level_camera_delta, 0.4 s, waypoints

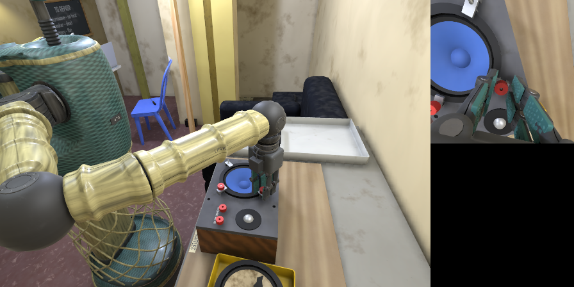R 102 516 518, -1 100 0, 67 0 -74, 26. Base. Camera 1551, -5 56 83, 100 8 0

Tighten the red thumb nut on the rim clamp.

R499500500500406500500
